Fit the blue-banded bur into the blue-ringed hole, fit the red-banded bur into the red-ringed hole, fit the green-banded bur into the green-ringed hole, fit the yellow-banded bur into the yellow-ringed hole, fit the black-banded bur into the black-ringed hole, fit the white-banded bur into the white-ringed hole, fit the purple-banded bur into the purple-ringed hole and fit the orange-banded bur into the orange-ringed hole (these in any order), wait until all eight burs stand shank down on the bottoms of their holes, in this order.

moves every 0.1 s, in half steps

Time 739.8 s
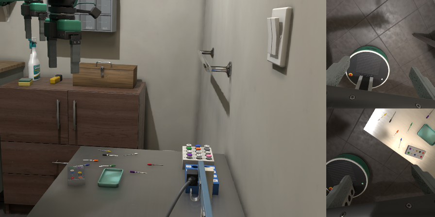C513 R434536499499600499568500426110e385491421 L380523607500600501568501426110e302495651

R497498500500500500495 L497498500
R499500499500496497500
R502502496499488496496
R510508491499472490500
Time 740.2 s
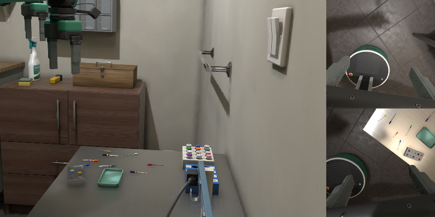C513 R435537499501600499572498431101e385492420 L380523607500600501568501426110e302495651

R524514484497450484495
R535522479494436478500
R540526478491432478495e495532486
R544530477490432477500e485500486
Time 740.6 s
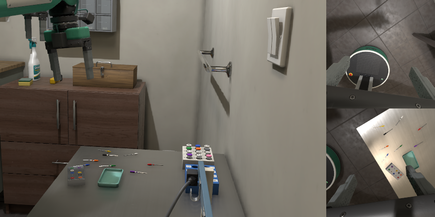C513 R441542495514599499592487464091e385501418 L380523607500600501568501426110e302495651

R548530473486434475495e481482488
R553534472482434476500e486488491
R558540472480436478495e492486497
R561542472477436477500e495492497
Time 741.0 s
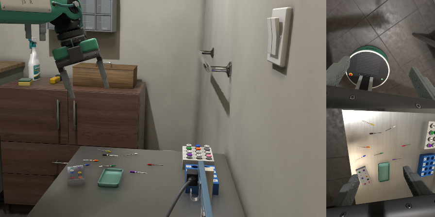C513 R455551489532595498593469519081e382497415 L380523607500600501568501426110e302495651

R561544472476436476496
R561544472474438477500 L496498501
R558544472472440477495
R557546474467440475500
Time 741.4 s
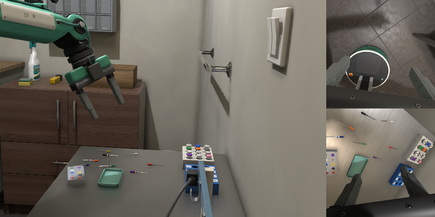C513 R468561483547588498569464563072e381496415 L380523607500600501568501426110e302495651

R555546475465442475495
R552546478463444477500
R549546480460444476495
R542544484459446478500
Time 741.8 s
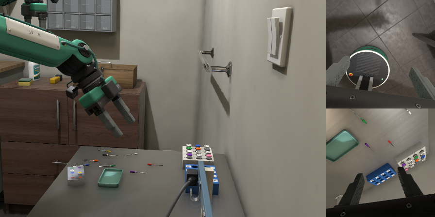C513 R479571478561579498531479593062e383498416 L380523607500600501568501426110e302495651

R536542487460452479500
R528540489466460482500
R520538490475472487500
R513532494485484492500
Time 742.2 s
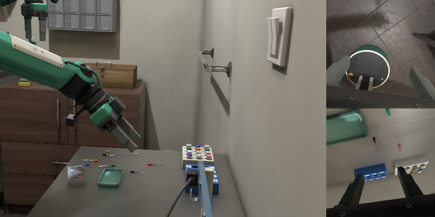C513 R485580476570572498504498600062e385502417 L380523608500600501568501426110e301495651

R506522498493494495497
R501510499499500499497
hold
R496498498
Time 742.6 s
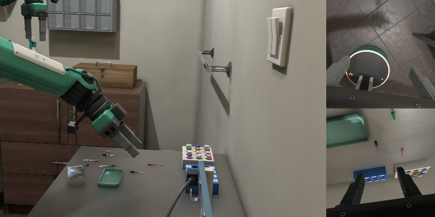C513 R486582476570571498503500600059e386505418 L380523608500600501568501426110e301495651

R496498498
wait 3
R497496500
hold
R497494500
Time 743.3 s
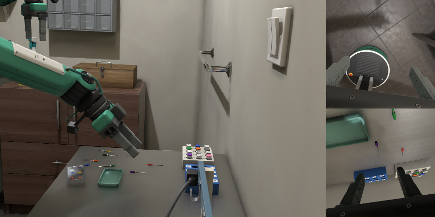C513 R486582476570571498503500600059e386505418 L380523608500600501568501426110e301495651

R494494500
R494494500
hold
hold
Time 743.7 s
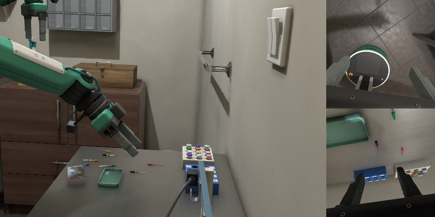C513 R486582476570571498503500600059e386505418 L380523608500600501568501426110e301495651

R500510500500502500493
R503524500500502500484
R503534500500502500500
R501532499500504497492
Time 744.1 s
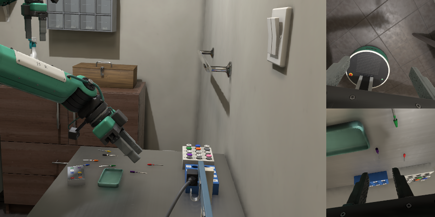C513 R487587476570571497505500600035e387509418 L380523607500600501568501426110e302495651

R499528499
R499522499500502500495
R499514499500502500500
R499508501
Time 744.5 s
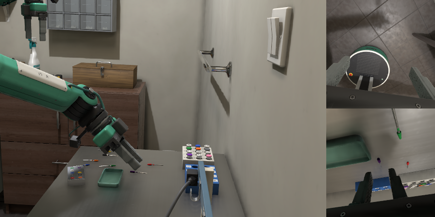C513 R487592476570571496506500600030e388514418 L380523607500600501568501426110e301495651

R497502500
hold
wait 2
R497498500
hold
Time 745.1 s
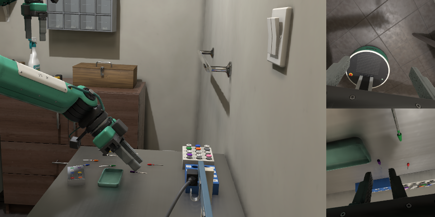C513 R487593476571571495507500600030e388515418 L380523608500600501568501426110e301495651

hold
R497496500
R497496500500500500488
R499502501
R499508501500498500500
